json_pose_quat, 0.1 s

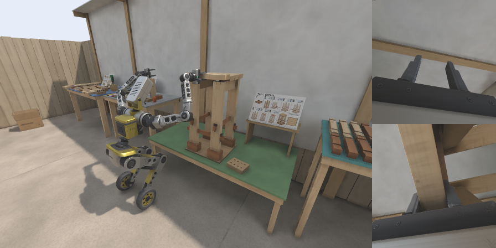R 439 -461 744, 97 -25 0, 0 0 -100, 38. L 575 340 735, 99 -15 6, -5 2 100, 52. Base. Camera -691 -1182 870, 71 59 -38, 63 -77 -1
{"right": {"position": [0.439, -0.461, 0.744], "rotation": [0.432, -0.432, 0.560, -0.559], "gripper": 0.038}, "left": {"position": [0.575, 0.340, 0.735], "rotation": [0.554, 0.519, 0.450, 0.470], "gripper": 0.052}, "base": [0.000, 0.000, 0.000]}

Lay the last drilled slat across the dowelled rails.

{"right": {"position": [0.437, -0.460, 0.734], "rotation": [0.432, -0.432, 0.559, -0.561], "gripper": 0.028}}
